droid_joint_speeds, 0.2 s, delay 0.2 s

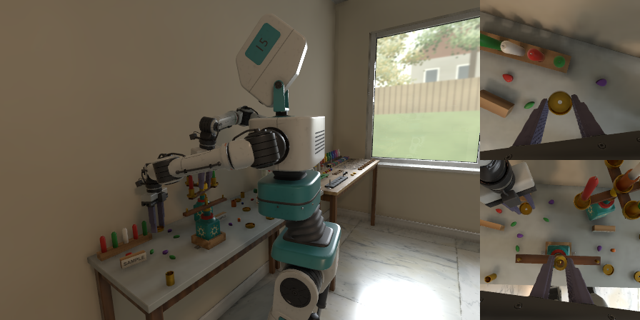R joints 109 3 -96 98 -83 87 -69, 403 44 258, 20 -6 -98, -30 -95 0, 23. L joints 78 15 -88 50 82 -81 49, 599 142 73, 0 0 -100, 22 -98 0, 47. Torso joints 399. Base. Camera -227 881 528, 47 -87 -16, -88 -47 -4

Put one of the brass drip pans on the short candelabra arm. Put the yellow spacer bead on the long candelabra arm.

[-0.06, -0.03, -0.06, 0.01, -0.07, -0.05, 0.04, 1.00, 0.00, 0.00, 0.00, 0.00, 0.00, 0.00, 0.00, 0.71, 0.000, 0.000, 0.000, 0.00]
